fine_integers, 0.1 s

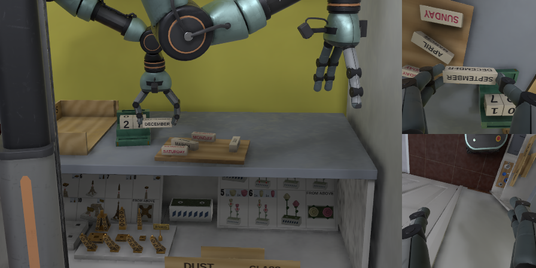R 482 -187 288, 0 0 -100, 0 100 0, 126, tips 0 -75 146, 12 74 147, -12 74 147. L 208 424 92, 3 8 -100, -98 22 -1, 81, tips 0 51 145, 12 -47 147, -12 -47 147. Base. Camera 21 -1159 519, 19 94 -29, 98 -20 -1
48167,-18750,28806,-1,-31394,7,12610,0,-7489,14559,1152,7363,14674,-1152,7363,14674,20791,42419,9232,-19180,23909,715,8067,0,5066,14547,1152,-4711,14675,-1151,-4710,14675,0,0,0

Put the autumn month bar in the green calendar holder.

48184,-18775,28802,-2,-31408,-1,12610,0,-7487,14560,1152,7360,14675,-1152,7360,14675,16992,45689,8426,-19695,23266,757,6581,0,3442,14456,1151,-3426,14648,-1152,-3425,14648,-3,3,-4
